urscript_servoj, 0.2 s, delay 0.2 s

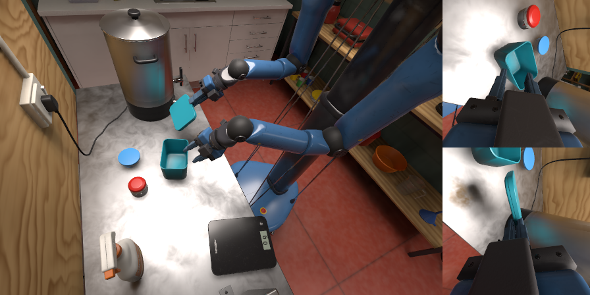R joints -7 -17 121 -16 -59 -73, 485 -218 180, 72 -15 -67, 67 -6 74, 7. L joints -21 6 98 7 -66 58, 563 8 152, 53 -31 -79, 44 -69 57, 41. Torso joints 845. Camera 695 388 759, -32 -50 -81, -91 38 13
servoj([-0.1240, -0.2999, 2.1084, -0.2791, -1.0216, -1.2718]) # right
rq_move(237) # right
servoj([-0.3600, 0.0999, 1.7040, 0.1193, -1.1548, 1.0063]) # left
rq_move(145) # left
set_torso([0.845])

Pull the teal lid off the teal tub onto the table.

servoj([0.0314, -0.2918, 2.1116, -0.0069, -1.0656, -0.9987]) # right
rq_move(255) # right
servoj([-0.4426, 0.1306, 1.6730, 0.0236, -1.1514, 0.8836]) # left
